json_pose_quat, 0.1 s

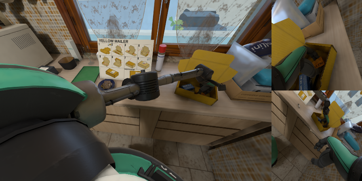R 332 -332 149, 0 0 -100, 77 64 0, 34, tips 15 22 125, 24 71 126, 6 71 126, -10 40 67, -22 39 60. L 645 -92 31, 0 0 -100, -81 58 0, 31, tips 14 -24 124, 23 -70 125, 6 -70 125, -10 -42 56, -22 -42 51. Base. Head 34 46. Camera 83 45 499, 55 39 -74, 56 -83 -2
{"right": {"position": [0.332, -0.332, 0.149], "rotation": [0.002, 0.426, 0.905, -0.002], "gripper": 0.034, "thumb": [0.015, 0.022, 0.125], "index": [0.024, 0.071, 0.126], "middle": [0.006, 0.071, 0.126], "ring": [-0.010, 0.040, 0.067], "little": [-0.022, 0.039, 0.060]}, "left": {"position": [0.645, -0.092, 0.031], "rotation": [0.001, 0.456, -0.890, 0.000], "gripper": 0.031, "thumb": [0.014, -0.024, 0.124], "index": [0.023, -0.070, 0.125], "middle": [0.006, -0.070, 0.125], "ring": [-0.010, -0.042, 0.056], "little": [-0.022, -0.042, 0.051]}, "base": [0.000, 0.000, 0.000], "head": [0.595, 0.805]}

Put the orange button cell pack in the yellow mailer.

{"right": {"position": [0.332, -0.332, 0.150], "ring": [-0.010, 0.039, 0.067], "little": [-0.021, 0.039, 0.060]}, "left": {"position": [0.645, -0.093, 0.018], "rotation": [0.000, 0.456, -0.890, 0.002], "gripper": 0.016, "thumb": [0.015, -0.032, 0.122], "index": [0.023, -0.066, 0.125], "middle": [0.006, -0.066, 0.123], "little": [-0.021, -0.041, 0.051]}}
